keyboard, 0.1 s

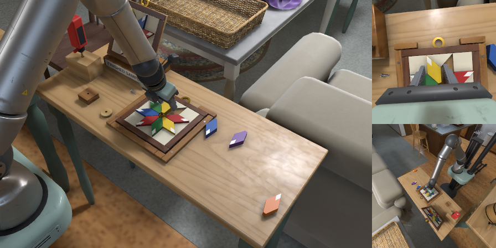R -60 776 839, 22 93 29, 78 0 -62, 46. Base. Camera 809, 0 72 69, 100 0 0

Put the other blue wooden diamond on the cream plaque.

> r5
